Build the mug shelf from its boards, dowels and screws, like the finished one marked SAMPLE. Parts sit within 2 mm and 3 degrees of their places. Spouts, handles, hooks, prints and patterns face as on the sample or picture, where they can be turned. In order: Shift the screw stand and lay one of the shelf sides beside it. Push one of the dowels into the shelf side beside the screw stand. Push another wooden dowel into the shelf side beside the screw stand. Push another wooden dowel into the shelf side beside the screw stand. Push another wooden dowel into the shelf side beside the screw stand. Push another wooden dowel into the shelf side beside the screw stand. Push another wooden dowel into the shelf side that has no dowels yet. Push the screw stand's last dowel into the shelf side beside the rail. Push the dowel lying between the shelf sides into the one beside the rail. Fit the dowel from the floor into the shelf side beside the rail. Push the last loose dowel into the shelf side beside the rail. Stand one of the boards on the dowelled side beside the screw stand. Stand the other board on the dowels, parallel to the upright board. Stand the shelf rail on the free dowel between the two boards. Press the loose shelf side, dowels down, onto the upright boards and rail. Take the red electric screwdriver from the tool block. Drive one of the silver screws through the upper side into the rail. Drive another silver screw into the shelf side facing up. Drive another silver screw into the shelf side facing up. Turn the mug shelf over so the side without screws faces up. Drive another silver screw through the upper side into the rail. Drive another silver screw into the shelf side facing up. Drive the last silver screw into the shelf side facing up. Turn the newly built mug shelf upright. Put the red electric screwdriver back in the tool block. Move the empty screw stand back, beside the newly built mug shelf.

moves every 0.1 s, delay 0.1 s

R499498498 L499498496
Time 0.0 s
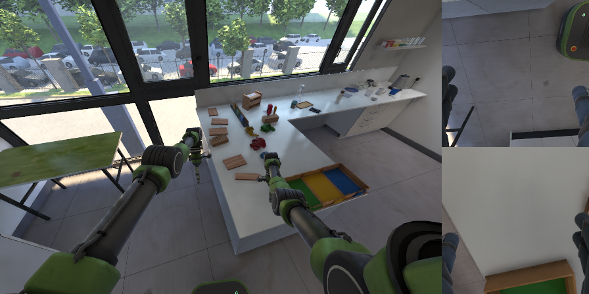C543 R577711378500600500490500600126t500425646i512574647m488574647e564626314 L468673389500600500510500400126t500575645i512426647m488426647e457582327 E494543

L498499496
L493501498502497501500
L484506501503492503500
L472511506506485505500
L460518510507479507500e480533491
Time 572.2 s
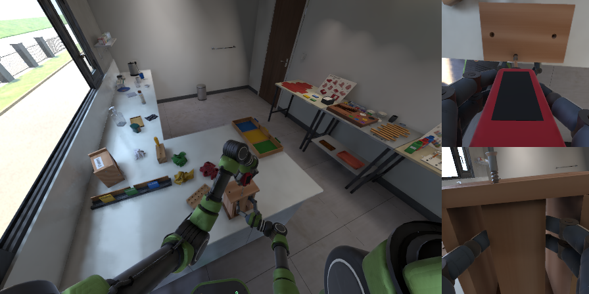C543 R535700355459500591591500541053t500466644i512537646m488537646e553655241 L532648355499600499594502535035t500527644i512474646m488476646e477635287 E494543

L499510499
L498510499
L498510499
L498510498
hold
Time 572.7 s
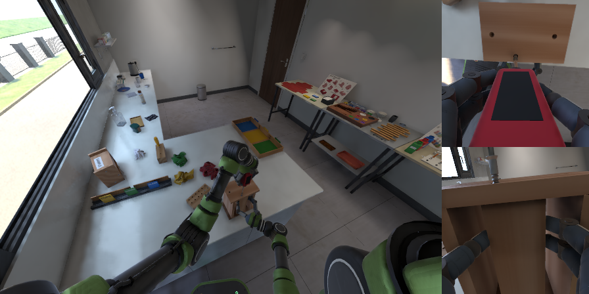C543 R535700355459500591591500541053t500466644i512537646m488537646e553655241 L532648355499600499594502535035t500527644i512474646m488476646e476635287 E494543

L499510498
hold
L499510499
hold
L498510498
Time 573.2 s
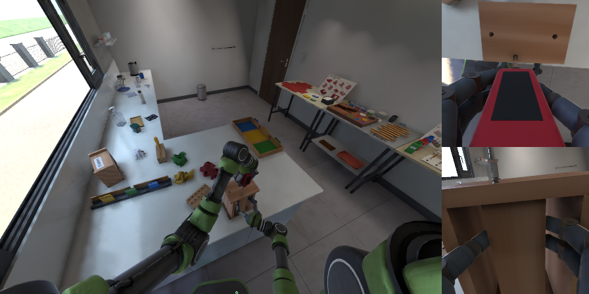C543 R535700355459500591591500541053t500466644i512537646m488537646e553655241 L532649355499600499593502536035t500527644i512474646m488476646e476636286 E494543

hold
L498509498
L499509498
L499510499
hold
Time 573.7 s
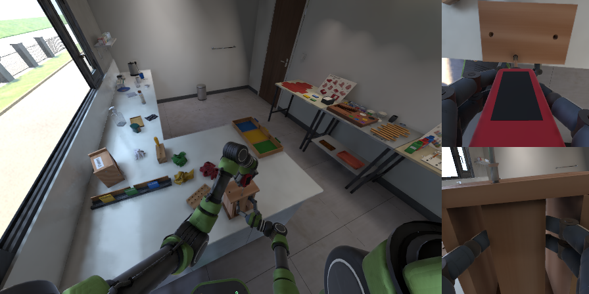C543 R535700355459500591591500541053t500466644i512537646m488537646e553655241 L532650355499600499593501536035t500527644i512474646m488476646e476636286 E494543

hold
L498510498
hold
L498510498
hold
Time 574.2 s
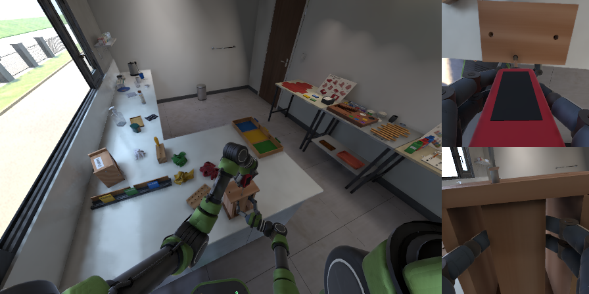C543 R535700355459500591591500541053t500466644i512537646m488537646e553655240 L532650355499600499593501536035t500527644i512474646m488476646e476636285 E494543

L499510499
L499510499
hold
L498510498
L498510498
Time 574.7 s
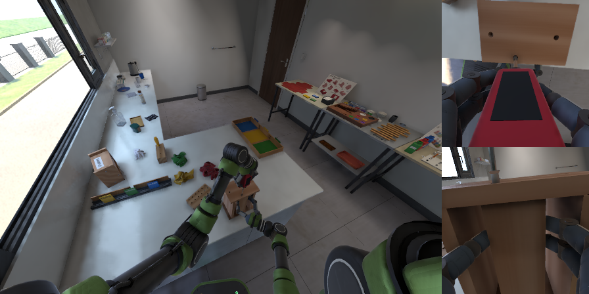C543 R535700355459500591591500541053t500466644i512537646m488537646e553655241 L532651355499600499593502536035t500527644i512473646m488476646e476636285 E494543

hold
L498510498
L499510498
L499510498
L499510498
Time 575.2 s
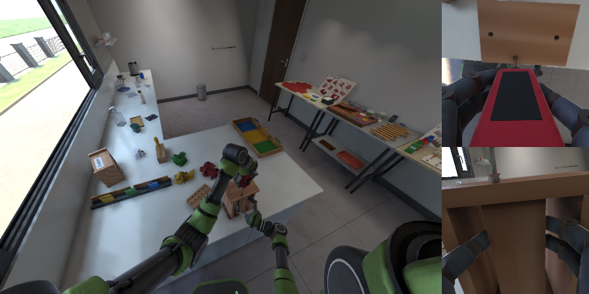C543 R535700355459500591591500541053t500466644i512537646m488537646e553655240 L532652355499600499593501537035t500527644i512473646m488476646e476636285 E494543

L498510498
L498510498
L498510498
L498510498
L498511498
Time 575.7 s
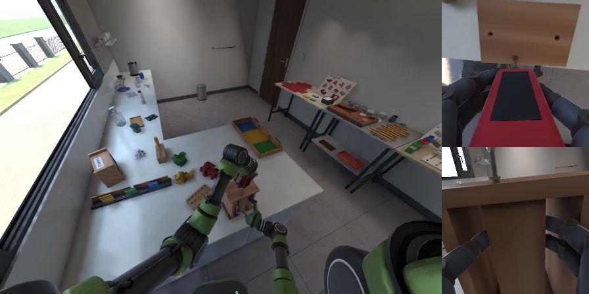C543 R535700355459500591591500541053t500466644i512537646m488537646e553655240 L532652355499600499593501537035t500527644i512473646m488476646e475637285 E494543

hold
hold
L499510498
L499510498
L499511498
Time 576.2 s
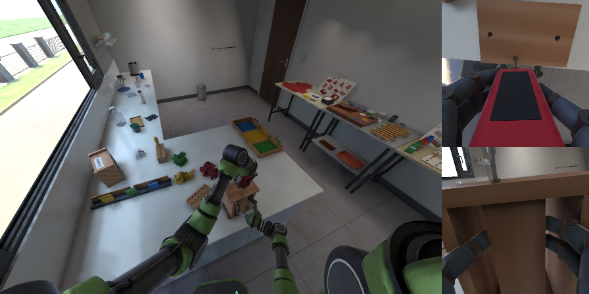C543 R535700355459500591591500541053t500466644i512537646m488537646e553655241 L532653355499600499593501537035t500527644i512473646m488476646e475637284 E494543

hold
hold
L498510498
L498511498
hold
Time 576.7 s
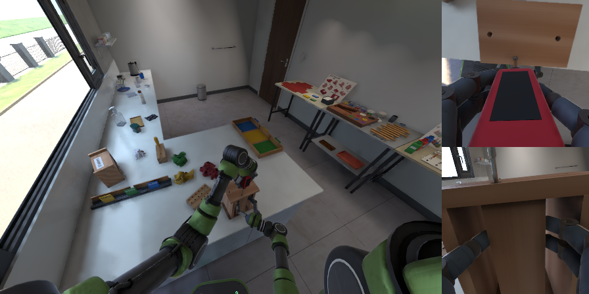C543 R535700355459500591591500541053t500466644i512537646m488537646e553655240 L532653355499600499593501537035t500527644i512473646m488476646e475637284 E494543

hold
hold
hold
L498507498500499501500
L498505498500492501500
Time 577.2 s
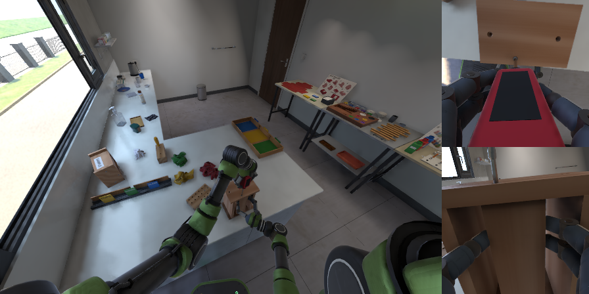C543 R535700355459500591591501541053t500466644i512537646m488537646e553655241 L532654355499600499593501538035t500527644i512473646m488476646e475637284 E494543

L499503498500488501500
L499501498500489501500
L498499498500493500500
L498496498
L498492498500499500500
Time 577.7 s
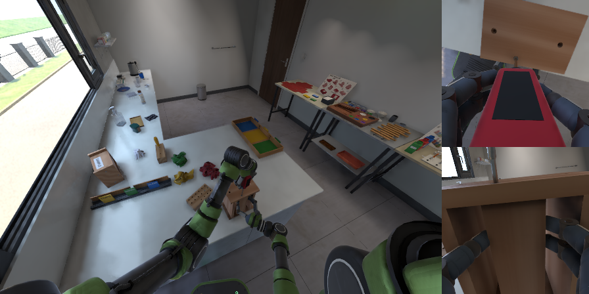C543 R535700354459500591591501541053t500466644i512536646m488537646e553655240 L532653355499600498586502551035t500527644i512474646m488476646e475638282 E494543

L499488498
L499489498
hold
hold
hold
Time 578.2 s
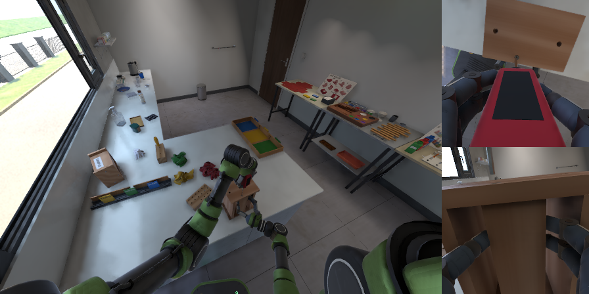C543 R535700354459500591591501541053t500467644i512537646m488537646e553655240 L532651354499600498586502552035t500527644i512474646m488476646e476637283 E494543

hold
L492497504
L484496510
L470494521
L459493529
L450492535
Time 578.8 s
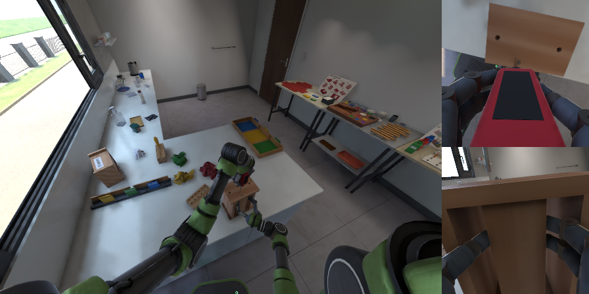C543 R535700354459500591591501541053t500467644i512537647m488537646e553655240 L528650358499600498586502552035t500527644i512474646m488476646e474637285 E494543

L446491539
L444490541
L443490541501500501500
L443490540
L443491540
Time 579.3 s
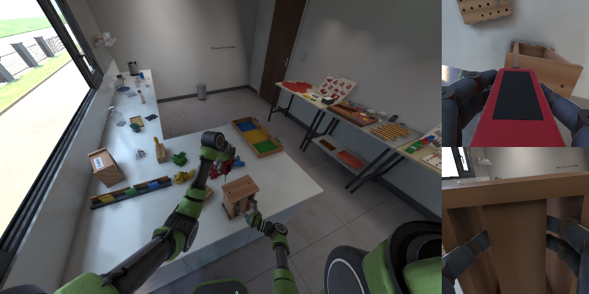C543 R535700354458500591591501542053t500467643i512537647m488537646e553655240 L507647374499600498586502552035t500527644i512474646m488476646e466632294 E494543

L444495541
L446504539
L453522533
L463539526
L477554515i500529489m500529488
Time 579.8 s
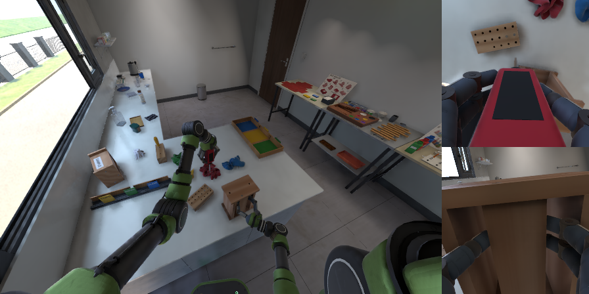C543 R535700354458500591591500542053t500467643i512537647m488537647e553655239 L484648391498600499586502552035t500527644i512474646m488476646e457626304 E494543

Rt500537485i500467491m500467491 L488563507
L496568501
L499569499
L500565498
L500558498
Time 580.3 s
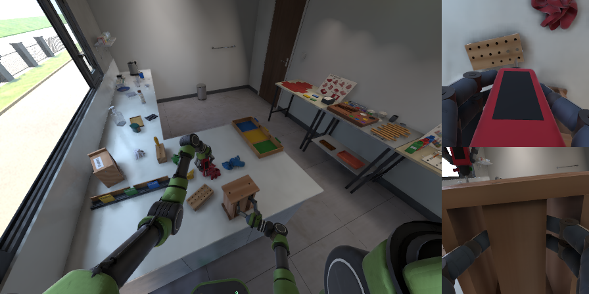C543 R535700354458500591591500542053t500467643i512537647m488537647e553655239 L478673396498600498586502552035t500527644i512474646m488476646e454628302 E494543

L500547498
L500534498
L500519498
hold
hold
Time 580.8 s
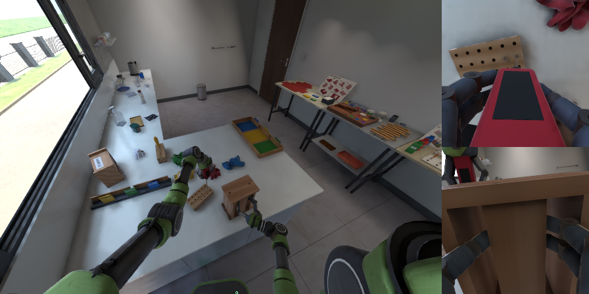C543 R535700354458500591591500542053t500467643i512537647m488537647e553655239 L478692395498600499586502552035t500527644i512474646m488476646e454629301 E494543

hold
hold
hold
L500504499
L501509498
L502513498
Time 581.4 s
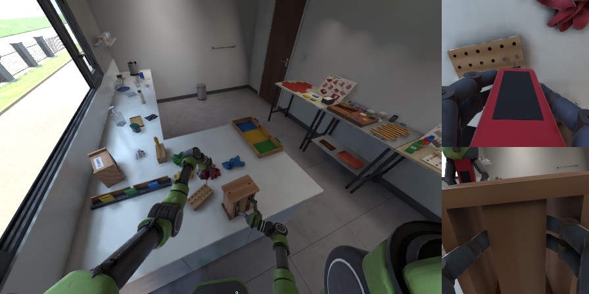C543 R535700354458500591591500542053t500467643i512537647m488537647e553655240 L478694396498600499586502552035t500527644i512474646m488476646e454629301 E494543

L502512498
L501510499
L500507499
L500506499
L499504499
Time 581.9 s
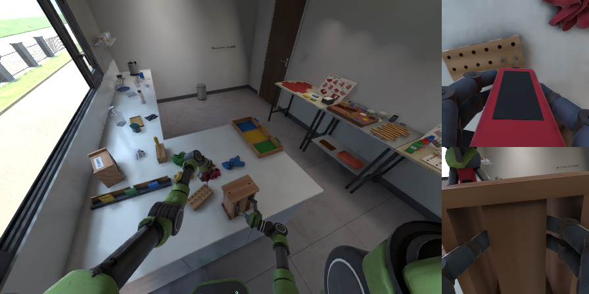C543 R535700354458500591591500542053t500467643i512537647m488537647e553655240 L479699395498600499586502552035t500527644i512474646m488476646e454628302 E494543

L499504498
L499502498
L499500498
hold
L499499498
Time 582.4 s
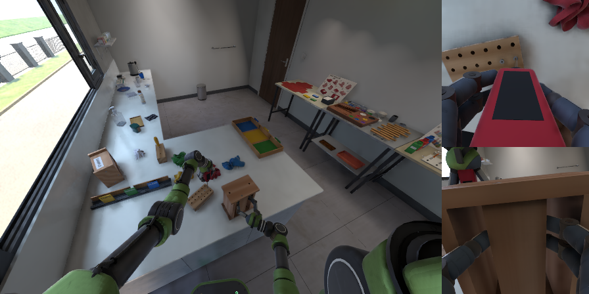C543 R535700354458500591591500542053t500467643i512537647m488537647e553655240 L479700396498600499586502552035t500527644i512474646m488476646e454628303 E494543

hold
hold
hold
L500499499
hold
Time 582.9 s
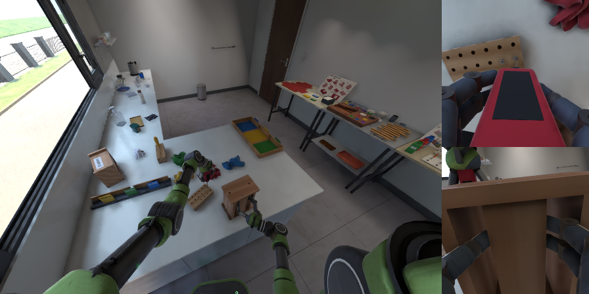C543 R535700354458500591591500542053t500467643i512537647m488537647e553655240 L479700395498600499586502552035t500527644i512474646m488476646e454628302 E494543

L500495499
L500487499
L500478499
L500471499
L501466497
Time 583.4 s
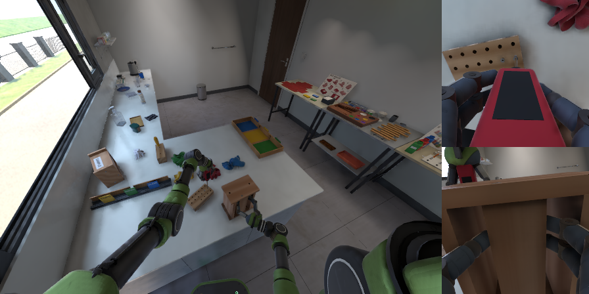C543 R535700354458500591591500542053t500467643i512537647m488537647e553655239 L479696395498600499586502552035t500527644i512474646m488476646e454629301 E494543

L502461495
L506454491
L511445487
L515438483
L517434481
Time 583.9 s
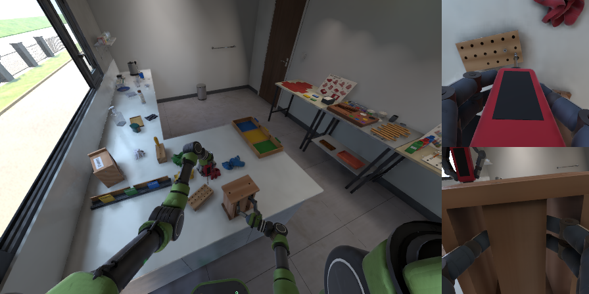C543 R535700354458500591591500542053t500467643i512537647m488537647e553655239 L481678393498600499586502552035t500527644i512474646m488476646e455631299 E494543

L518433480
L518432480
L518432480
L518433480
L521436477
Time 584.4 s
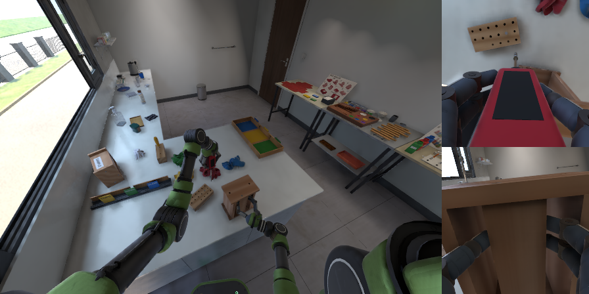C543 R535700354458500591591500542053t500467643i512537647m488537647e553655240 L489651385498600500586502552035t500527644i512474646m488476646e458631298 E494543

L526439472
L532450466
L539463459
L543478454500500500500
L545491452
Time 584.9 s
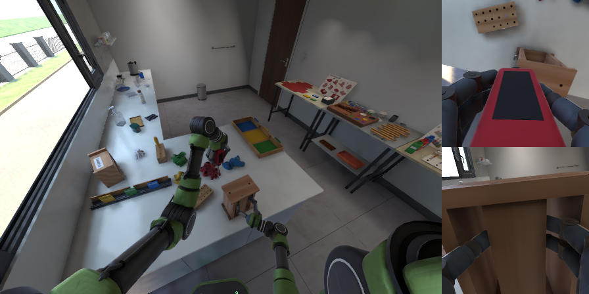C543 R535700354458500591591500542053t500467643i512537647m488537647e553655240 L501630372498600499586502552035t500527644i512474646m488476646e465628300 E494543

L538500458
L528507469
L516508482
L507506491
hold
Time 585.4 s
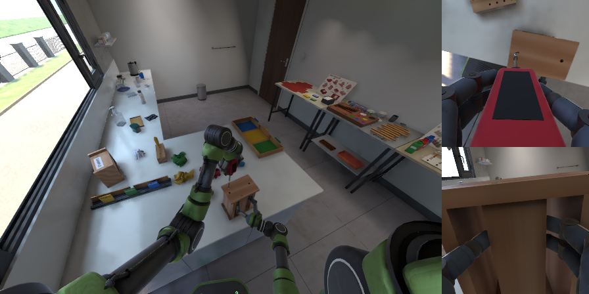C543 R535700354458500591591501542053t500467643i512537647m488537647e553655240 L514631359498600500586502552035t500527644i512474646m488476646e472632292 E494543

hold
hold
L500506498
L501513498
L502520498
L502521498
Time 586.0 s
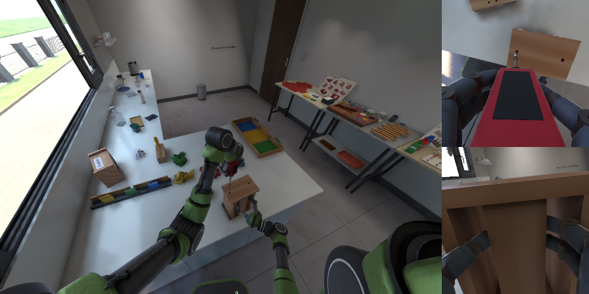C543 R535700354458500591591500542053t500467643i512537647m488537647e553655240 L515633359498600499586502552035t500527644i512474646m488476646e472633291 E494543

L501518498
L500516498
L499514499
L499512499
L499508499
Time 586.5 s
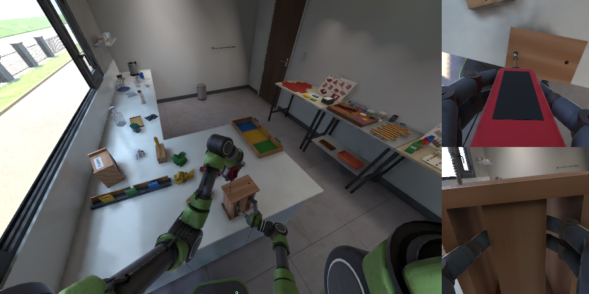C543 R535700354458500591591500542053t500467643i512537647m488537647e553655240 L516642359498600499586502552035t500527644i512474646m488476646e471636287 E494543

L499504498
hold
hold
hold
L499498499
hold
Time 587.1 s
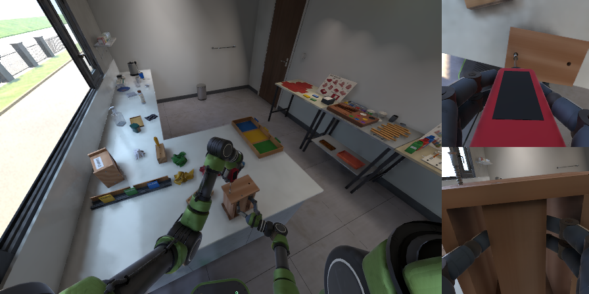C543 R535700354458500591591500542053t500467643i512537647m488537647e553655240 L516644359498600499586502552035t500527644i512474646m488476646e470637286 E494543

L499501499
L499504499
L499506498
L499507498
hold
hold
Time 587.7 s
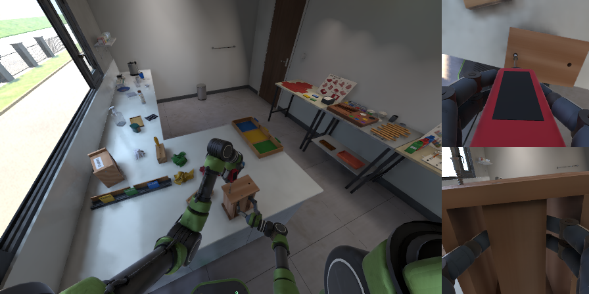C543 R535700354458500591591500542053t500467643i512537647m488537647e553655240 L516646359498600500586502552035t500527644i512474646m488476646e470638285 E494543

hold
L498504499
hold
hold
hold
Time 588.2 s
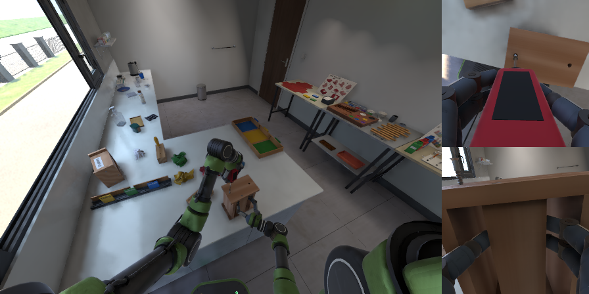C543 R535700355458500591591500542053t500467643i512537647m488537647e553655240 L516646359498600500585502552035t500527644i512474646m488476646e470638286 E494543

L499505498
Rt500537486i500467490 L499507498
L499509498
L499509499
L499510499
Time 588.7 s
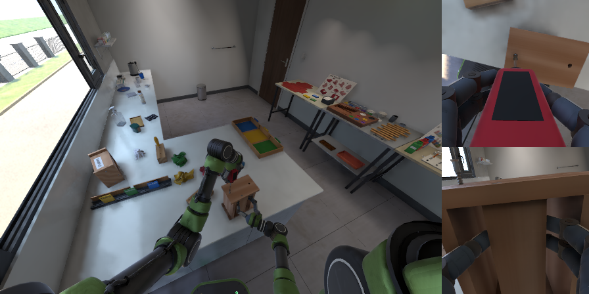C543 R535700355458500591591500542053t500467644i512537647m488537647e553655241 L516646359498600500585502552035t500527644i512474646m488476646e470638286 E494543

hold
L499510498
L499510498
L499510498
hold
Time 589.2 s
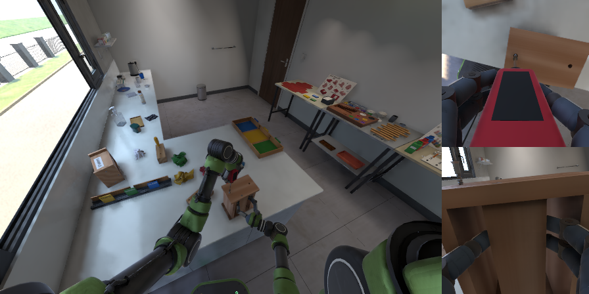C543 R535700355458500591591500542053t500467644i512537647m488537647e553655241 L516647359498600500585502553035t500527644i512474646m488476646e470638286 E494543

L499510498
L499510498
L498510498
L498510498
L498510498
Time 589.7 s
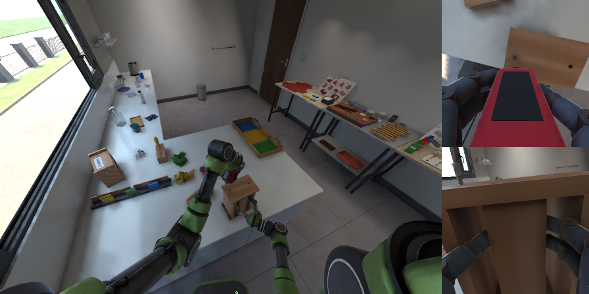C543 R535700355458500591591500542053t500467644i512537647m488537647e553655241 L516648359498600500585502553035t500527644i512474646m488476646e469638285 E494543

L499510498
L499510498
L499510498
L499510498
L499510498
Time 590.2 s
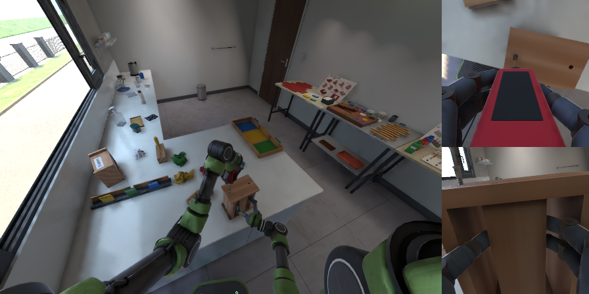C543 R535700355458500591591500542053t500467644i512537647m488537647e553655241 L516648359498600500585502553035t500527644i512474646m488476646e469639285 E494543

L499510498
L499510498
L499510498
L498510498
L498510498
